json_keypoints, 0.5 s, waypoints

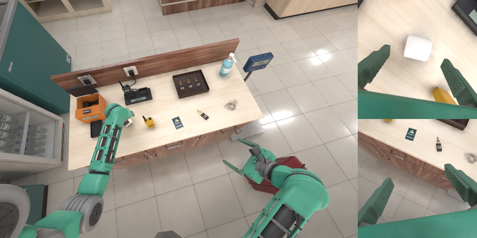R 457 -98 294, 16 62 -77, 98 0 20, 104. L 283 497 83, 6 32 -95, 98 -18 -1, 104. Base. Camera 245 35 877, 30 23 -93, 61 -79 0
{"right": {"points": [437.8, -172.7, 386.1, 396.4, -97.9, 281.5, 517.8, -98.1, 306.8]}, "left": {"points": [276.7, 458.2, 196.3, 344.3, 485.3, 82.5, 222.4, 508.2, 83.1]}, "base": [0.0, 0.0, 0.000]}

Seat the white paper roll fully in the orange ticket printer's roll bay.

{"right": {"points": [437.7, -172.6, 385.9, 396.3, -97.8, 281.3, 517.7, -98.0, 306.7]}, "left": {"points": [278.0, 469.6, 166.3, 327.5, 500.0, 52.6, 242.0, 515.9, 53.0]}}
